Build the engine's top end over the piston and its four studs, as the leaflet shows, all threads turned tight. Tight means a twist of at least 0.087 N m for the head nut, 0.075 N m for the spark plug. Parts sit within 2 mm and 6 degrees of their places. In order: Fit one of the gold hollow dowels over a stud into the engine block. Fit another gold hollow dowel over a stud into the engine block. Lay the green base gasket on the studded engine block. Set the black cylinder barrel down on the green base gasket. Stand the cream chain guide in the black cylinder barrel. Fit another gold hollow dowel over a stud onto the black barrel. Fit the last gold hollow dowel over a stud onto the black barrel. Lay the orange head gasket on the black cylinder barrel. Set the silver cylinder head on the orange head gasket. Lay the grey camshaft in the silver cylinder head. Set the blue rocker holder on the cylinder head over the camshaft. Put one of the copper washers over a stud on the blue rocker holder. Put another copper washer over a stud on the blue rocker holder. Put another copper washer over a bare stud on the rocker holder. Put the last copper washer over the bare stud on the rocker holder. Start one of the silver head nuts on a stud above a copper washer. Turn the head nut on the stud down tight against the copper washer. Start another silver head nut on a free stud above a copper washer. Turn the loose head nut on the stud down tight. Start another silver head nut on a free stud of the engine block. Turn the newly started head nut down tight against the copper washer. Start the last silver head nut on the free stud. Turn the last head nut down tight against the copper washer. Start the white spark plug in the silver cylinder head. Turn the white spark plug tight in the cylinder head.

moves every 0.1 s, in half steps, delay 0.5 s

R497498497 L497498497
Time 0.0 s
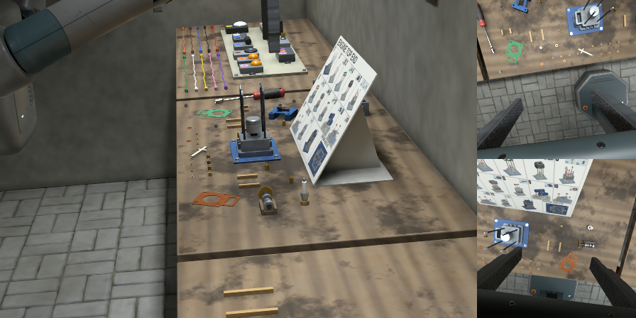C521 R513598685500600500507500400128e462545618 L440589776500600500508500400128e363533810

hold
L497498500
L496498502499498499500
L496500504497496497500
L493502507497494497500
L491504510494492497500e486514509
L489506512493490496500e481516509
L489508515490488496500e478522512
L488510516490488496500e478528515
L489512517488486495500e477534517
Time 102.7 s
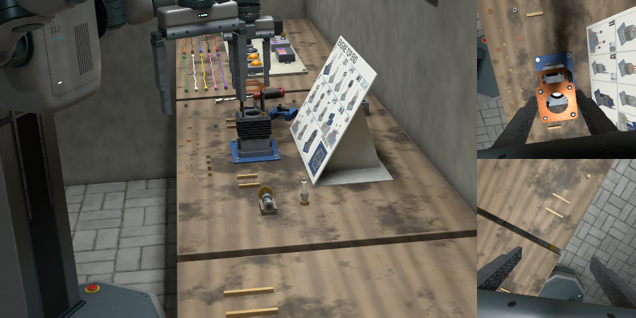C521 R481598573500600501409500459128e401550596 L500636737500600500600500508071e503580821

L499566501
L499554501
L499540501
L497528500
L499520501
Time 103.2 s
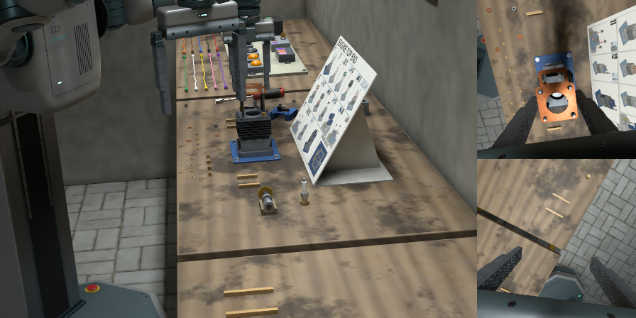C521 R481598573500600501409501459128e401550596 L500639737500600500600500508071e503582821

L499518501
L499514501
L499514501
hold
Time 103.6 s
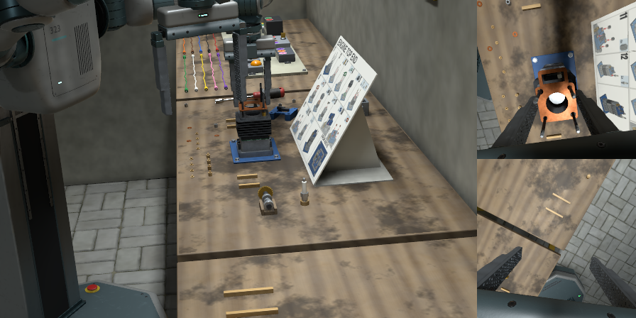C521 R481598573500600501409500459128e401550596 L500649737500600500600500508071e504587822

hold
hold
L499500501
L499498501
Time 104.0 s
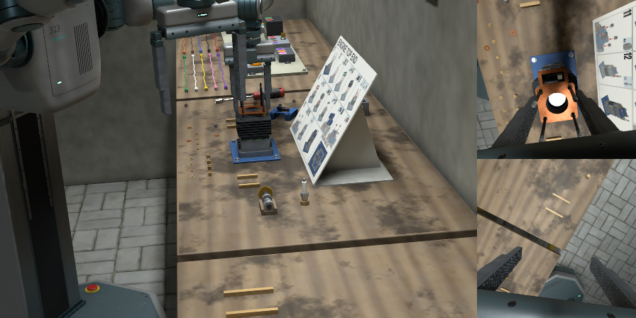C521 R481598573500600501409501459128e401550596 L500652737500600500600500509072e504589822

hold
L499498501500500500510
L499498501500500500509
hold
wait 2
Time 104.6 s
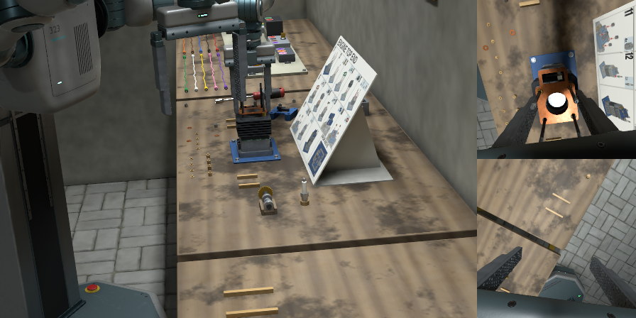C521 R481598573500600501409501459128e401550596 L500653737500600500600500508071e504589822

hold
hold
hold
L497470500
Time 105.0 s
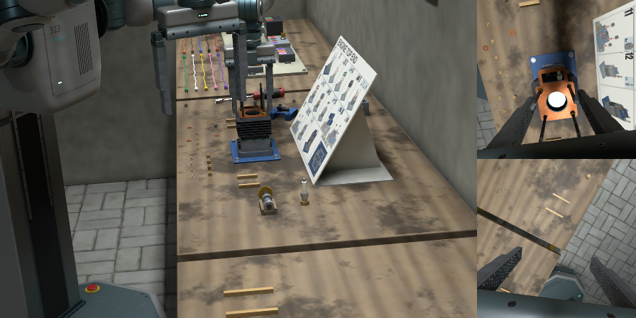C521 R481598573500600501409500459128e401550596 L500653737500600500600500508080e504589822

L497438500e501464493
L499396501e500440492
L498372511500504500500
L494382554500520500500
L492410604500538500500
L498446647500552500500
L510470664500556500500
L528486669500558500500e419518637
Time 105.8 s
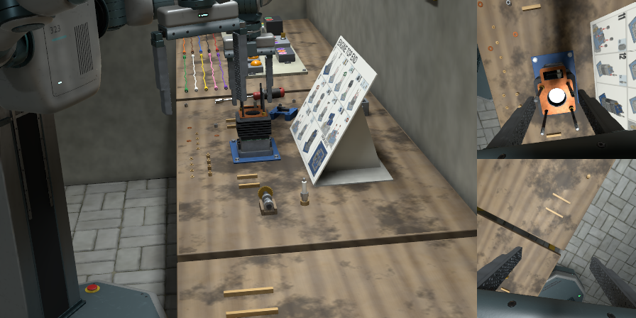C521 R481598573500600501409500459128e401550596 L500645737500600500600500508080e503584822

L543496664503558500500e417518624
L562504654503558500500
L579510645503558500522
L598520633503558500500
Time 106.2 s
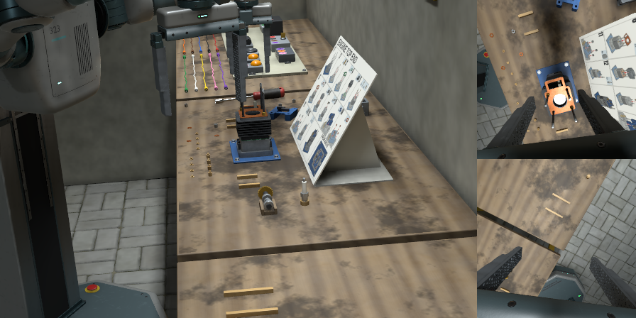C521 R481598573500600501409501459128e401550596 L500628750501600500600499491080e498578834

L613528619501558499500
L628538600501558499500
L638546583501558499500
L645556564503558497500
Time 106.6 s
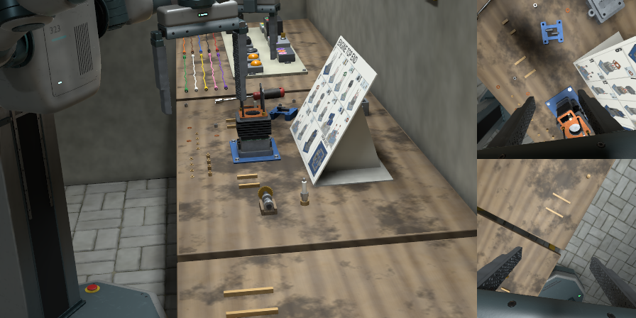C521 R481598573500600501409501459128e401550596 L506627774500600499593499463080e484581857

L648566545503558497500e547512448
L646578530503558497500
L639588516503558497500
L622596506501554496500
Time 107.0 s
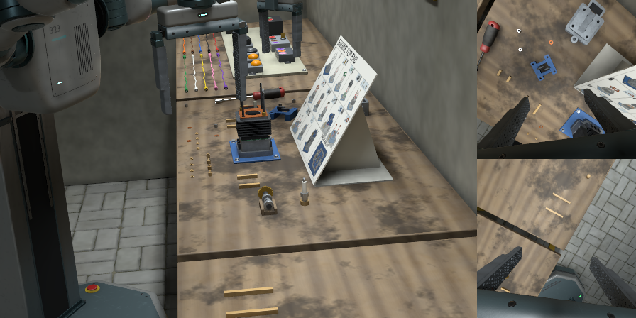C521 R481598573500600501409500459128e401550596 L522630795500600499575500434102e477585865

L599600498501548496500
L569592495501540496500
L541580494501532496500
L520558493501522496500
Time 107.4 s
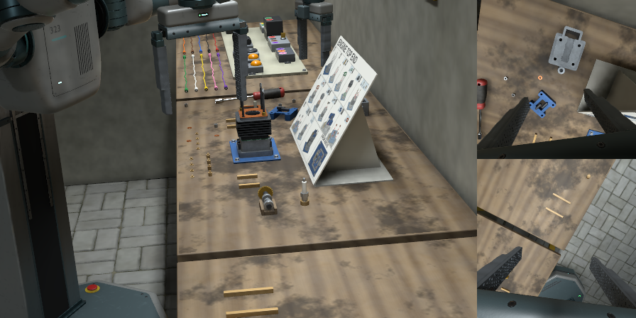C521 R481598573500600501409500459128e401550596 L546640806499600499550500413102e483587859

L507538495501514496500
L503518497
hold
hold
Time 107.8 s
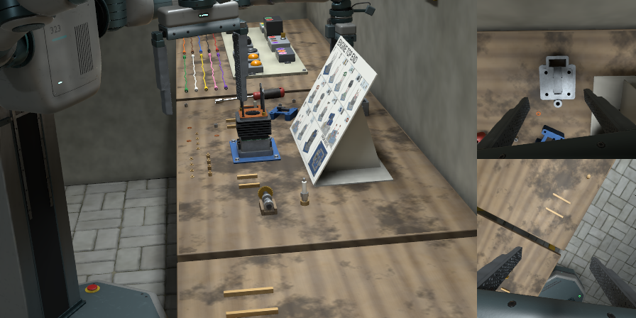C521 R481598573500600501409500459128e401550596 L567657807498600499519499402102e492592847

hold
hold
hold
hold
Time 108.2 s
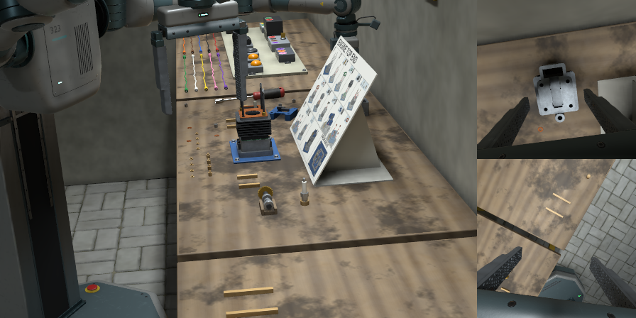C521 R481598573500600501409500459128e401550596 L570666807500600500508500400102e493595845

L497498497
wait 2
L497516500
L496532502
L496546502
L497546500
L497540500
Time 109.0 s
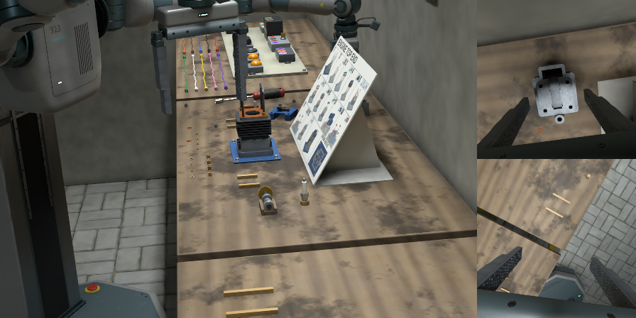C521 R481598573500600501409500459128e401550596 L570666806500600500508500400102e493596845

L497532500
L497522500
L497514500
hold
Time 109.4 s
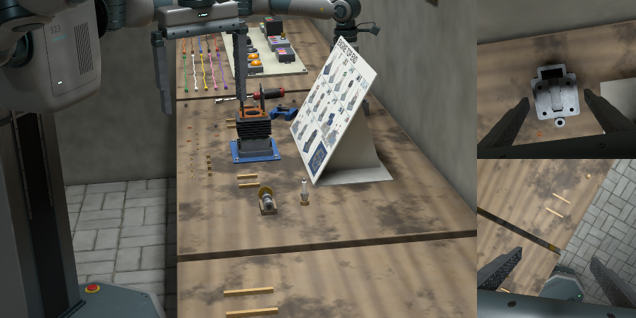C521 R481598573500600501409500459128e401550596 L570671806500600500508500400102e493597844

hold
hold
L499498499500500500460
L499498499500500500460
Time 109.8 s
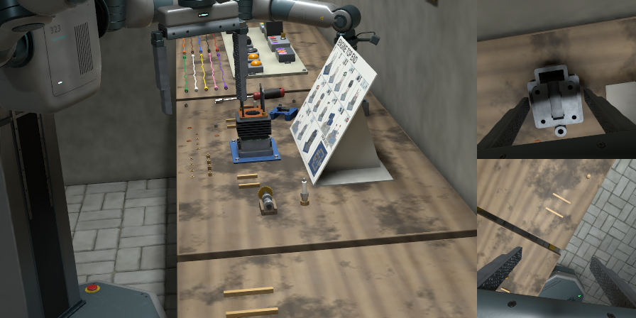C521 R481598573500600501409500459128e401550596 L570677807500600500508500400102e493600844

L499496499500500500460
L499496499500500500490
L499496499500500500490
L499496499500500500490
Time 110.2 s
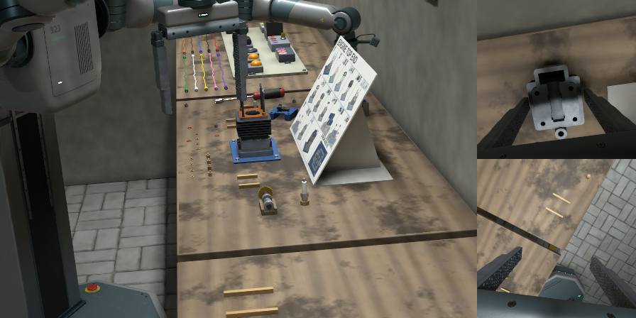C521 R481598573500600501409500459128e401550596 L570678807500600500508500400102e493600844

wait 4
L497488500
L497476500
L497454500
L494432497500496500500
L482408499500486500500
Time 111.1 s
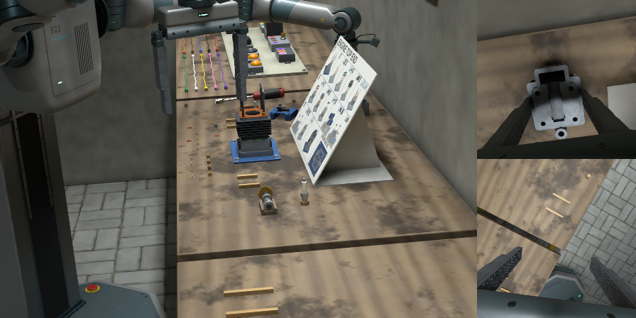C521 R481598573500600501409500459128e401550596 L570678807500600500508500400087e493600844

L466396502500474500500
L441390503500462500500e474454544
L415394501500456500500
L395402496500454500500
L382410490500452500500
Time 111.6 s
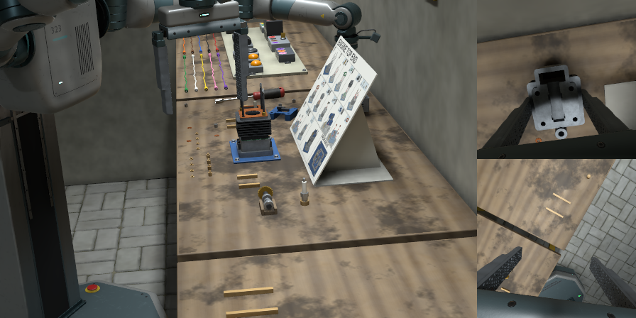C521 R481598573500600501409500459128e401550596 L570673807500600500509500400087e493599844

L377418480499452501500
L374426472499452501500
L374432461499452501500
L375436451500452503500
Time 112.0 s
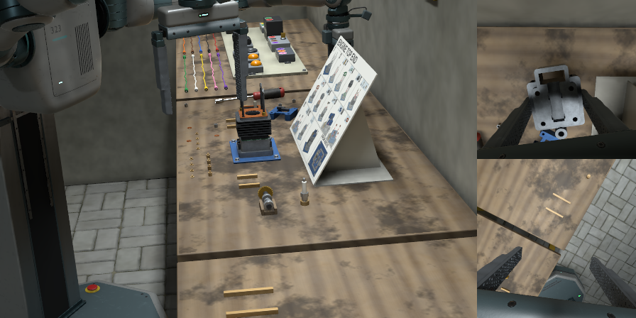C521 R481598573500600501409500459128e400550596 L563657807500600500527500404087e489592852

L377442439500452503500
L383446426499452501500
L390452413499452501500
L398456401499452501500e536478460
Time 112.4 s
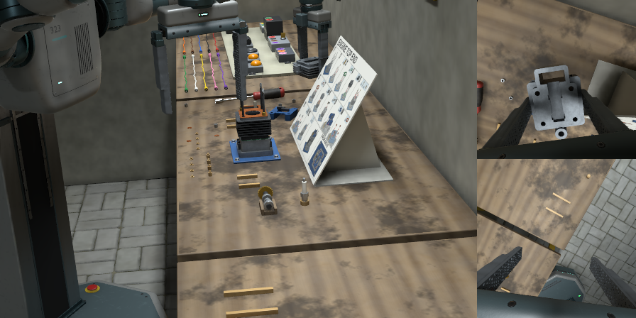C521 R481598573500600501409500459128e401550596 L543644805501600500552499415087e480588862

L410460388499452501500e551476444
L421466379499452501500e563472425
L434472370499452501500e573474405
L447476365499452501500e577470389
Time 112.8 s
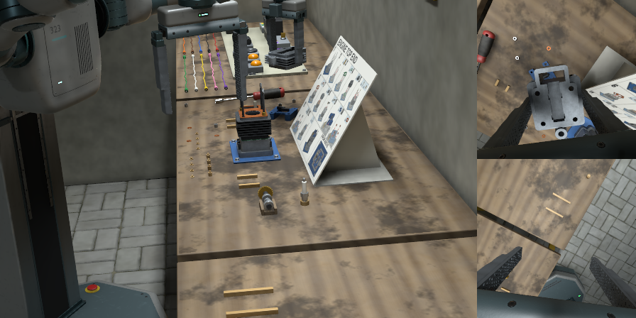C521 R481598573500600501409500459128e401550596 L523635796501600500574500432087e477586866

L461482359500452500500e578472379
L471488357500452500500e573474372
L482494365500456500500e563478374
L492500379499460501500
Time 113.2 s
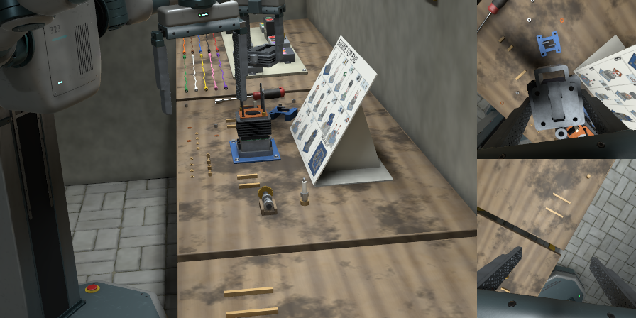C521 R481598573500600501409500459128e401550596 L508629780501600500590499456087e483582858

L497506402497466500500
L501510425499474499500
L502512453499482499500
L502510474500488500500
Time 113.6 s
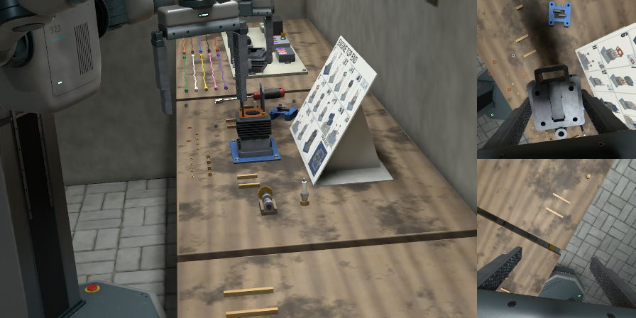C521 R481598573500600501409500459128e401550596 L501626757500600500598500482087e496578839

L499506489
hold
hold
hold
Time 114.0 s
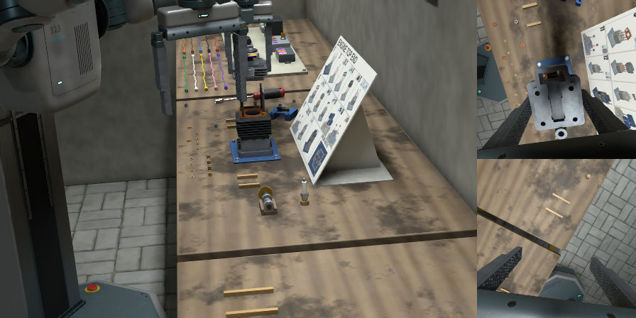C521 R481598573500600501409500459128e401550596 L500628739500600500600500503087e502576823

hold
hold
L497494503
hold
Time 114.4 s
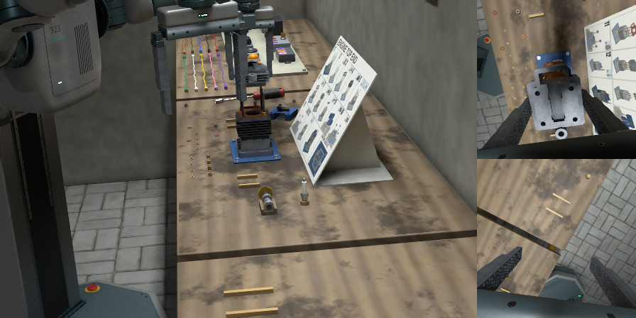C521 R481598573500600501409500459128e400550596 L500630736500600500600500509087e504577819

hold
L499494504
L499496504
L499502504
L499506501
L499508501
L499508501
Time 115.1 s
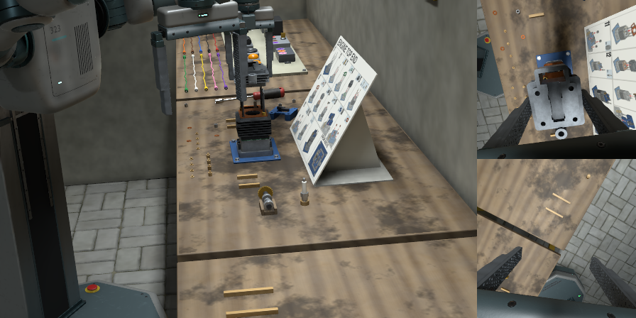C521 R481598573500600501409500459128e401550596 L500630736500600500600500508087e504577819

L497506500
L497504500
hold
hold
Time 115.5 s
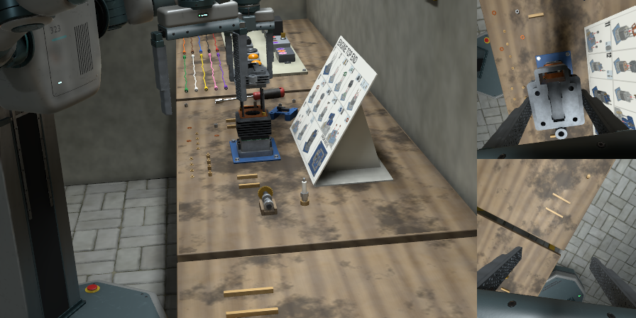C521 R481598573500600501409500459128e401550596 L500631736500600500600500508087e504577820

hold
L497516503
L497540503
L497558503
